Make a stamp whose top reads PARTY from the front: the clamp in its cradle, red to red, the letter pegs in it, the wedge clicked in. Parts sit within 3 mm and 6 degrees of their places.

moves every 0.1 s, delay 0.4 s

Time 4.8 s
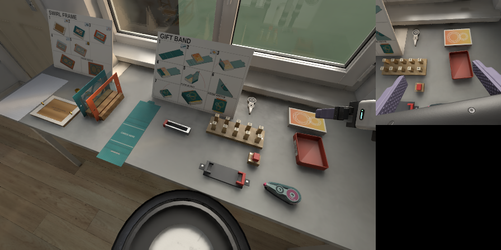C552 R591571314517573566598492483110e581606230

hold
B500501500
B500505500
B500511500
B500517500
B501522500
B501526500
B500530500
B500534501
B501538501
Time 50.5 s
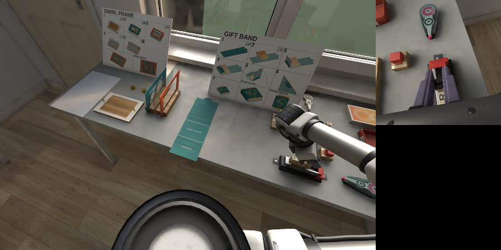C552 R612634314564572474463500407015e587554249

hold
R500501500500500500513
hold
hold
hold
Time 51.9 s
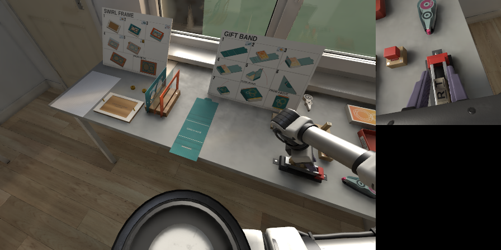C552 R611638314565572474463500407028e588557250

R495488531
R492496543
R491499550500500501500
R490500552
R490501553
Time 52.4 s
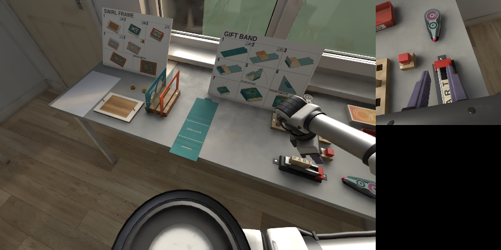C552 R610627318565572475464500407028e586551251

R490501553
R491501551
R492503543501499500500
R494506533
R497511519
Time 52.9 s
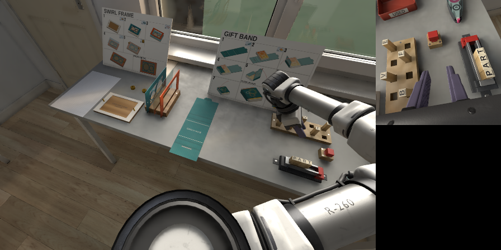C552 R606626344564573474463499407028e584556275

R499513508
R500509502
hold
hold
hold
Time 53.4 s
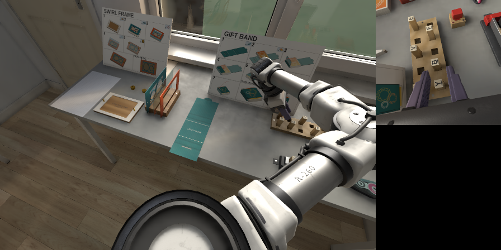C552 R602628364563573475464500407028e577561293

R502503500
R504508500
R505514500
R504517500
R503515500
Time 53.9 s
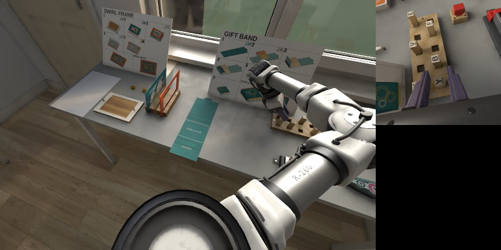C552 R602631365564573475464500407028e577563294

R501511500
hold
R500502500
R500500500500500500472
hold
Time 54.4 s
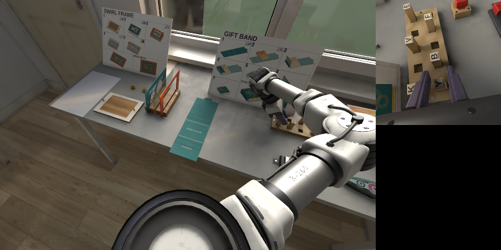C552 R604638365564573475464500407028e577567295

hold
hold
hold
hold
hold
hold
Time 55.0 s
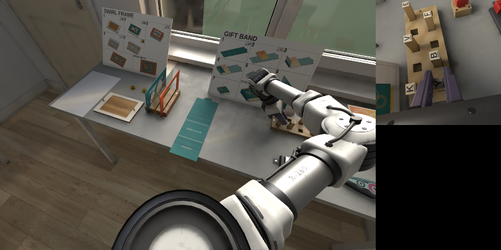C552 R604639365564573475464500407016e577567295

R500493500
R501485500
R502475498
R503469493
R508475482
R513485470
R517494460
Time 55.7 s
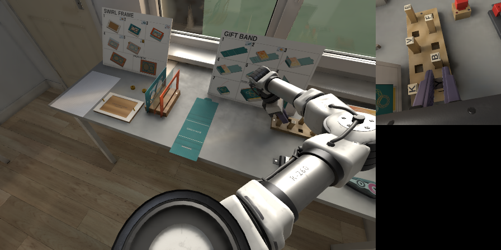C552 R604635365564573475464500407015e577566294

R520499454e515494457
R521501452
R521501451
R518502451
R515503451
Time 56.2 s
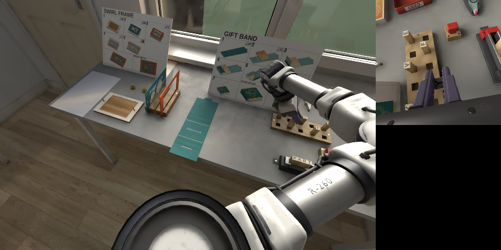C552 R609625353564573476464500407015e582557282

R504507454
R493509458
R490508470
R492506482
R496503492500501501500
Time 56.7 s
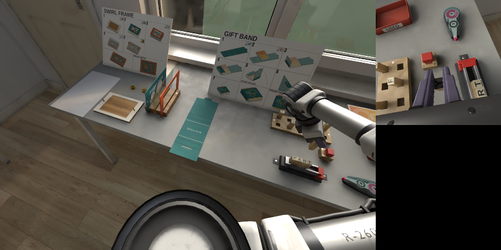C552 R619626327564573475464500407015e587553257

hold
R500500500
hold
hold
R499502501
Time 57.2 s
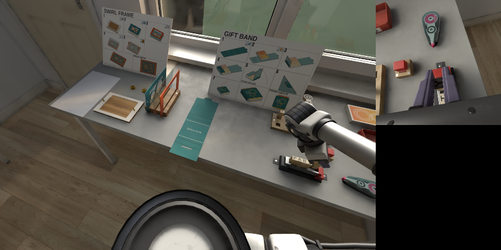C552 R616630312564573475464500407015e587552245

R498505501
R498508501
R499510500
R499512500
R499513501
R498512501
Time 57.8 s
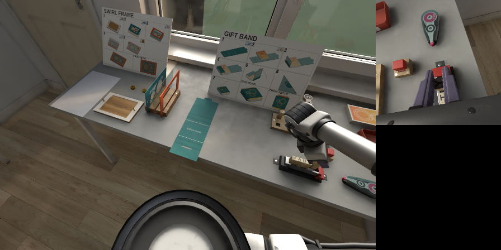C552 R615631313563573475463500407015e587553245

R498510501
hold
hold
R500501500500500500513
hold
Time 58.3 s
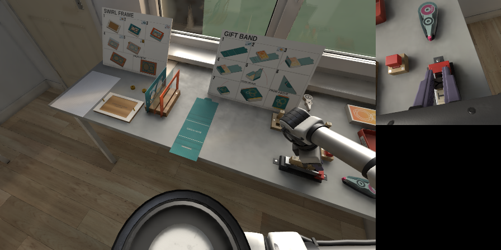C552 R615637313563573475463500407015e588556247

hold
hold
hold
hold
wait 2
R500493500
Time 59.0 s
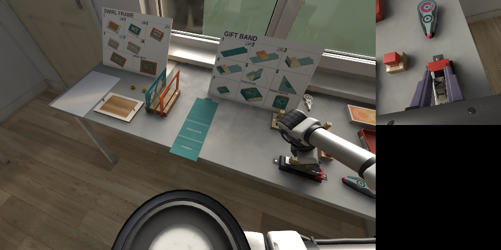C552 R615638313563573475463500407028e588557247

R500485500
R502475501
R506471505500500500516
R514478513
R523488522500500499500
R531497530499500498500
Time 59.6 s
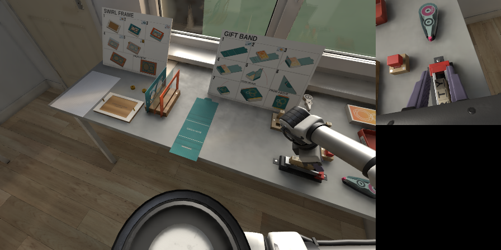C552 R615634313563573475463500407028e587555247

R534502532
R529511527
R520519519500499499500
R510521511
R504518504
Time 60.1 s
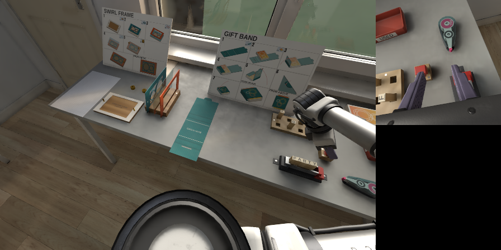C552 R626626324564572474463499407044e587553253

R501510501
hold
hold
hold
R503503499
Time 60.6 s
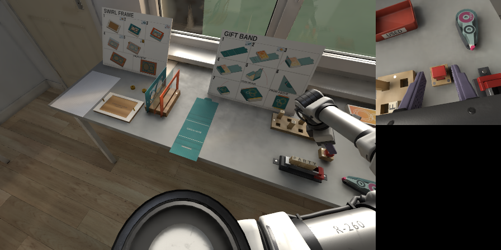C552 R633634331565572474463500407044e587560262

R505507498
R508513498
R509516498
R507515498
R504511498
R502505499500500499500
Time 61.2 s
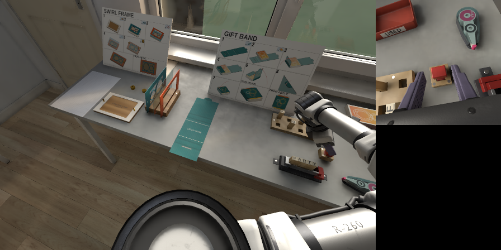C552 R634636331565572475464500407044e587561262

R500502500
hold
R500500500500500500460
R500500500500500500460
R500500500500500500460
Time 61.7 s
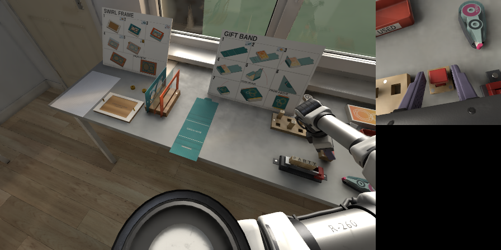C552 R638642330565571474464500407044e588565263

hold
hold
R500500500500500500466
hold
hold
hold
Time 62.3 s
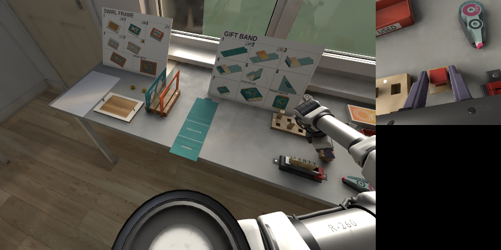C552 R637642330566571474464500407028e588565263

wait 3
R500494500
R500487500
R499476499
R498470498
R491474493
R483483488
R475492481
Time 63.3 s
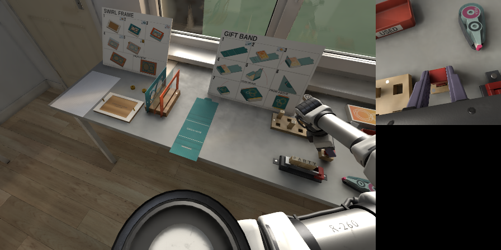C552 R637640330566571475464500407027e588564262

R469500476500500501500
R469505472
R473509472
R481509478
R489506486
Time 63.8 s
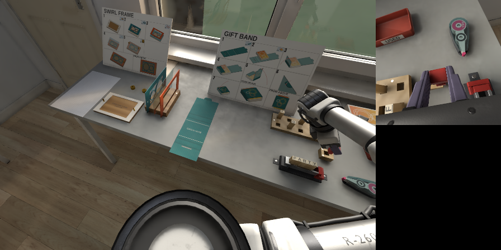C552 R630629325566571475464500407027e587555256

R495503493
hold
R500501499
hold
hold
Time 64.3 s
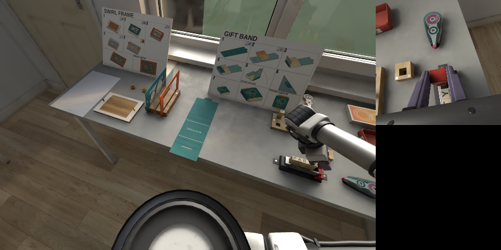C552 R618632312565571475464500407027e587554246

hold
R499502501
R497505502
R498508501
R499510500
R500511500
R501510500
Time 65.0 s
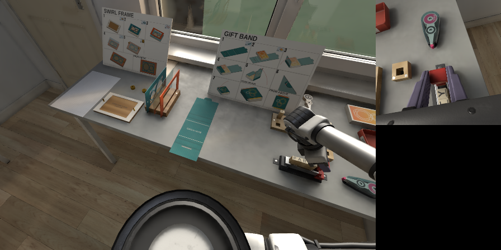C552 R618633312565571475464500407027e587554245

R501508500
R500506500
R500505500
R500506500
R500508500
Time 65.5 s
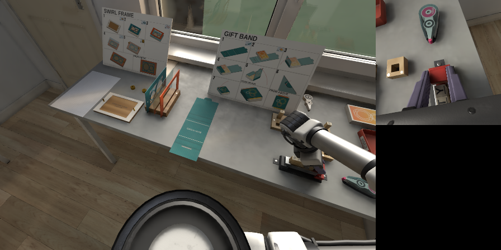C552 R617638312565571475464500407027e588557247

R500510500
R500512500
R500513500
hold
hold
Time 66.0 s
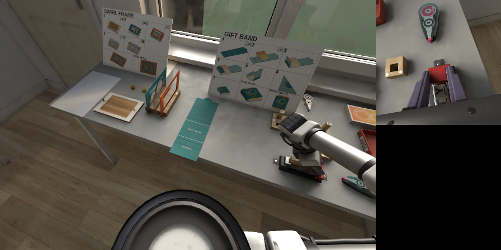C552 R618639312566571474464500407027e588558248

R500507500500500502500
R500501500500500500500
R500498500500500499500
R500496501499500498500
R500496501
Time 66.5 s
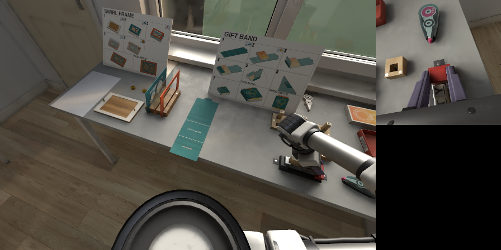C552 R618639312567570474464500407027e588559248

hold
hold
R500501500501500501500
R500504500502500502518
hold
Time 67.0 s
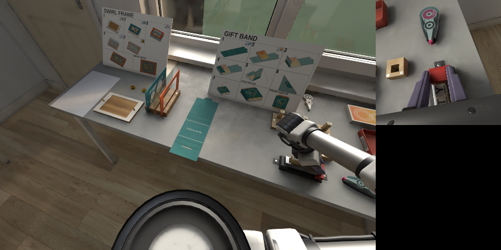C552 R617638312568568473464500407027e588557249

hold
hold
hold
hold
R500500499
R499495500
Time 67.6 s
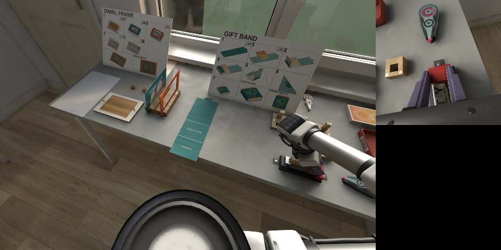C552 R617639312567570474464501407030e588558248

R497489501
R493478503
R489469504
R481465507
R474466510
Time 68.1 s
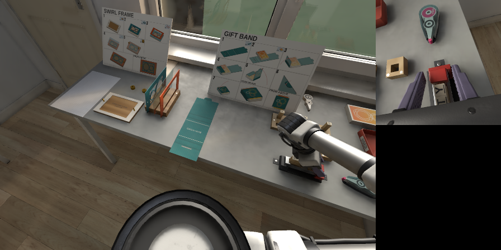C552 R617638312567570475464501407045e588557247

R473469511
R475474510
R481482508
R488489505
R494496502
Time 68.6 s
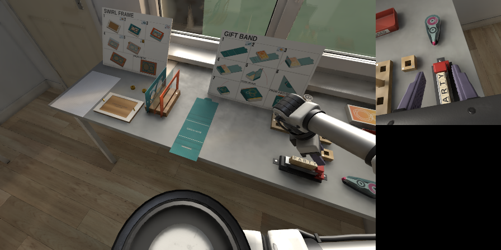C552 R607621316567570475464501407045e586549248

hold
R500500500
hold
hold
hold
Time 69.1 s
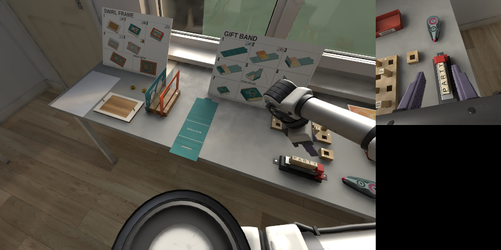C552 R600614319567570475464501407045e584544252

hold
hold
hold
hold
hold
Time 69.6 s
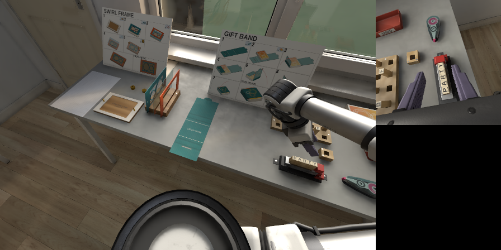C552 R600614319567570475464501407045e584544252

hold
hold
hold
hold
hold
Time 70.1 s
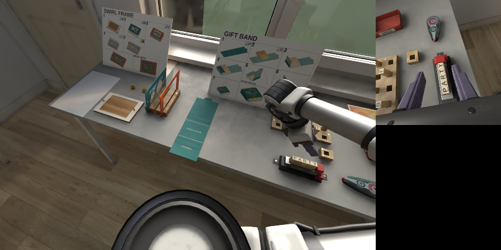C552 R600614319567570475464501407045e584544252

done
